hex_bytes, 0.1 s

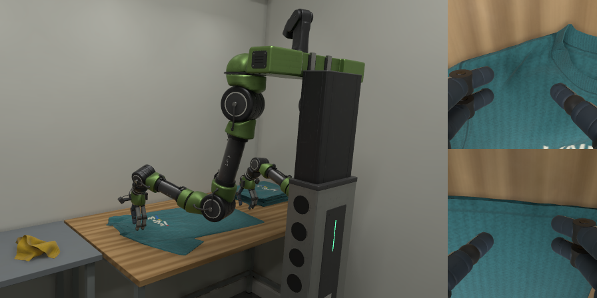R 147 586 1870, 0 100 0, 73 0 -68, 55, tips 0 -37 145, 12 35 147, -12 35 146. L -337 584 1514, 0 100 0, -53 0 85, 53, tips 0 36 146, 12 -35 146, -12 -35 146. Base. Camera 1449, 1 16 99, 100 -5 0

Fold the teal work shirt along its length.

7EE80C83F8008008009078008008008008008008008008008007EC845800800800935800800800800800800800800800800800800
